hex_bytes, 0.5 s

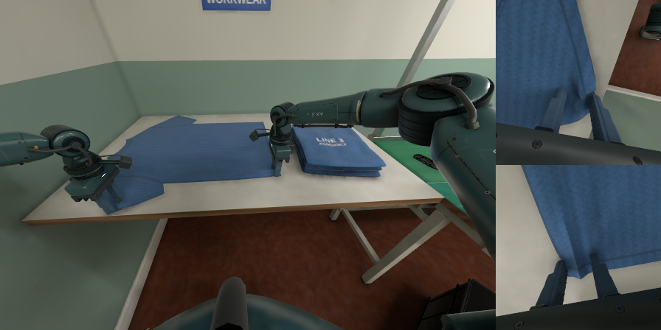R 102 387 470, -1 100 1, -8 -1 100, 32. L -394 386 315, 0 100 0, 7 0 -100, 32. Base. Head -4 38. Camera 401, 0 61 79, 100 0 0

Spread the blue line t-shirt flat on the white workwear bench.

7FF8087FF7EC801801C037F77FF8007FD7FF7F4BFF800800800800800
